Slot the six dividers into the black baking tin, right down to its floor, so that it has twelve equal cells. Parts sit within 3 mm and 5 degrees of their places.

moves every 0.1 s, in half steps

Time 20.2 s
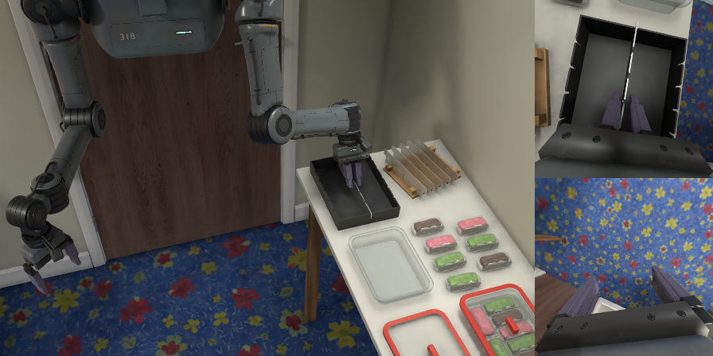C545 R366823488512599494441502419094e373774580 L557848590512590458404499472017e496761557

L500468500
L498458499
L502456501
L515464505500498500500
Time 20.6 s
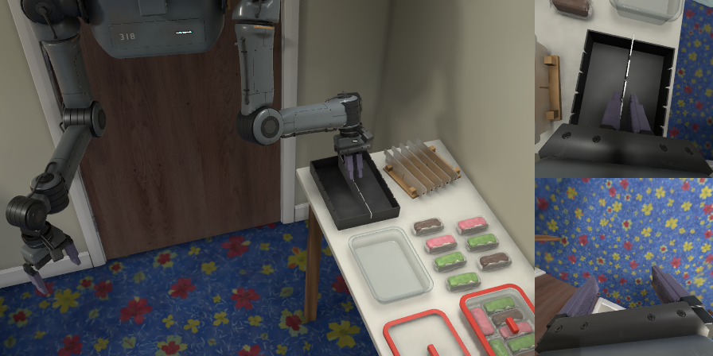C545 R366823488512599494441502419094e373774580 L558839590512590458404500472017e489763560

L533474508500494500500
L563480514500490500500
L590484520500486500500
L601490526500484500500
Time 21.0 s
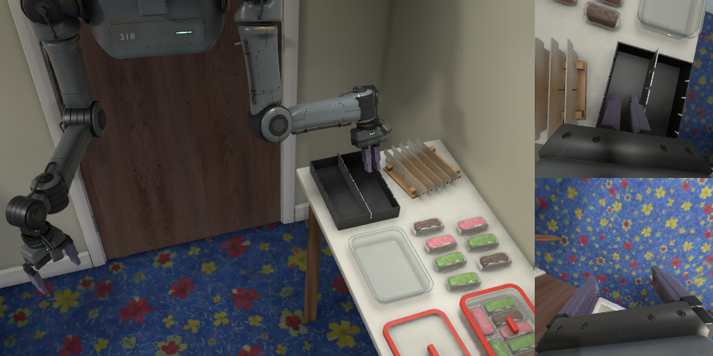C545 R366823488512599494441502419094e373774580 L570835593515590459406499465017e495766566

L601498526500484500500
L600508523501482498500
L595514524503484499500
L572512517502488501500
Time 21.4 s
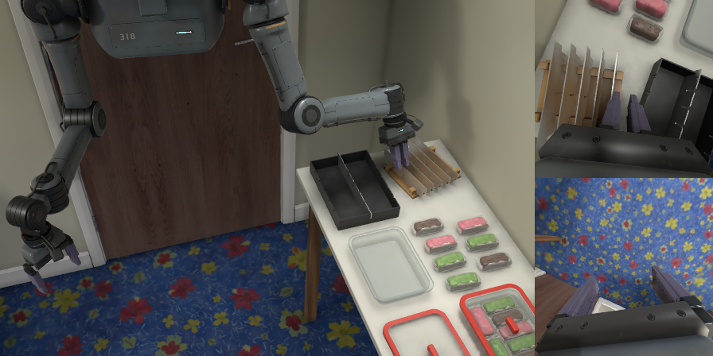C545 R366823488512599494441502419094e373774580 L595837599520590462412500453017e515764570

L543508511500492500500
L515504505
hold
hold
